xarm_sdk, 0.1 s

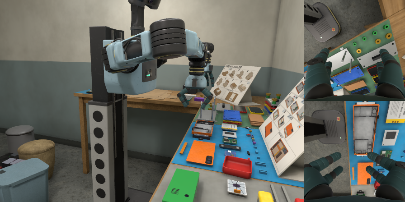R 342 -72 119, 0 0 -100, 100 0 0, 53, tips 19 -35 117, 19 35 117, -19 35 117, -19 -35 117. L 331 370 154, 0 0 -100, 50 87 0, 112, tips 19 66 131, 19 -66 131, -19 -66 131, -19 66 131. Base. Camera 454 -912 321, -33 92 -21, 94 34 1
right.set_servo_cartesian([341.8, -71.6, 118.5, 179.9, -0.1, 89.9])
right.set_gripper_position(403)
right.move_thumb(18.6, -34.5, 117.3)
right.move_index(18.6, 34.7, 117.4)
right.move_middle(-18.6, 34.7, 117.4)
right.move_ring(-18.6, -34.7, 117.4)
left.set_servo_cartesian([331.2, 369.7, 153.9, -179.8, 0.0, 150.1])
left.set_gripper_position(850)
left.move_thumb(18.6, 66.1, 131.1)
left.move_index(18.6, -66.0, 131.1)
left.move_middle(-18.6, -66.0, 131.1)
left.move_ring(-18.6, 66.1, 131.1)
base.move(0.0, 0.0, 0.0)

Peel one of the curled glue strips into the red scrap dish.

right.set_servo_cartesian([341.5, -71.6, 112.0, 180.0, -0.1, 89.9])
right.set_gripper_position(238)
right.move_thumb(18.6, -23.1, 108.6)
right.move_index(18.6, 24.2, 108.7)
right.move_middle(-18.6, 24.2, 108.7)
right.move_ring(-18.6, -24.2, 108.7)
left.set_servo_cartesian([331.2, 369.8, 153.9, -179.8, 0.0, 150.1])
left.move_index(18.6, -66.1, 131.1)
left.move_middle(-18.6, -66.1, 131.0)
left.move_ring(-18.6, 66.1, 131.0)
base.move(-0.1, 0.0, 0.0)
